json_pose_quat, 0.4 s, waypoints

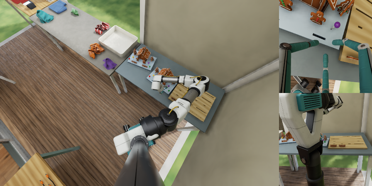R 350 -476 73, 6 -51 -86, -95 -29 10, 41, tips 0 -27 200, 24 14 199, -23 14 200. Base. Camera 26 -33 1186, 33 -14 -93, -40 -92 0
{"arm": {"position": [0.350, -0.476, 0.073], "rotation": [0.195, 0.783, -0.563, 0.179], "gripper": 0.041, "thumb": [0.000, -0.027, 0.200], "index": [0.024, 0.014, 0.199], "middle": [-0.023, 0.014, 0.200]}, "base": [0.000, 0.000, 0.000]}

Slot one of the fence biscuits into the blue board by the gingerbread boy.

{"arm": {"position": [0.281, -0.511, 0.075], "rotation": [0.076, 0.586, -0.797, 0.125], "thumb": [0.000, -0.027, 0.199], "index": [0.023, 0.013, 0.199], "middle": [-0.023, 0.014, 0.199]}}
